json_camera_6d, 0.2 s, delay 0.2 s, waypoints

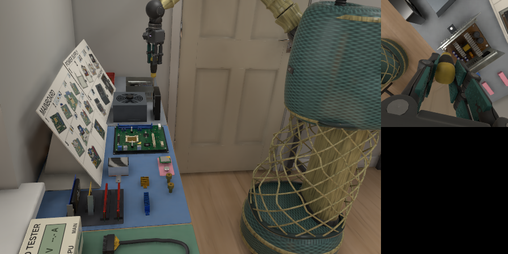R -174 -326 1555, -6 89 45, -69 -37 63, 28. Base. Camera 638, 7 -89 -45
{"arm": {"position": [-0.174, -0.326, 1.555], "rotation": [-0.724, 0.271, -0.634, -0.687, -0.368, 0.627], "gripper": 0.028}, "base": [0.000, 0.000, 0.000]}

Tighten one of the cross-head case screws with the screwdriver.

{"arm": {"position": [-0.174, -0.326, 1.557], "rotation": [-0.317, 0.413, -0.854, -0.946, -0.197, 0.256], "gripper": 0.001}, "base": [0.000, 0.000, 0.000]}
